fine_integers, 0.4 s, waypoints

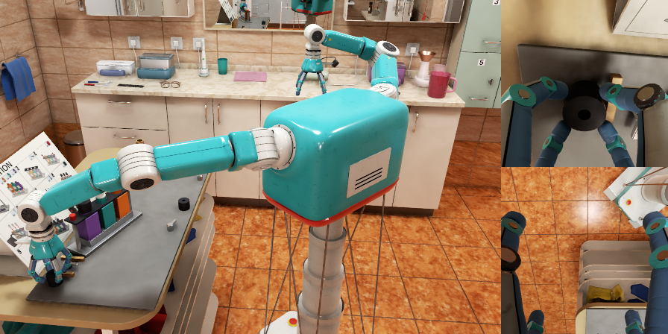R 390 -299 319, 0 0 -100, 0 100 0, 126, tips 0 -73 123, 72 0 123, 0 72 123, -72 0 123. L 300 792 41, -1 0 -100, 100 7 -1, 43, tips 0 28 123, 29 0 123, 0 -28 123, -28 0 123. Base. Camera -766 980 868, 68 -57 -47, -64 -77 0
39050,-29893,31922,-8,-31397,-29,12610,0,-7257,12321,7240,0,12327,0,7238,12328,-7240,0,12327,30016,79246,4054,-21379,-22902,53,4255,0,2778,12303,2913,0,12272,0,-2817,12313,-2804,0,12305,0,0,0

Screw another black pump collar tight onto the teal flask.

39048,-29901,31916,-9,-31386,-28,12610,0,-7253,12323,7235,0,12329,0,7235,12329,-7235,0,12329,30035,79245,4052,-21383,-22900,48,2060,0,2525,12330,2204,0,12374,0,-2522,12245,-2363,0,12324,-28,0,0
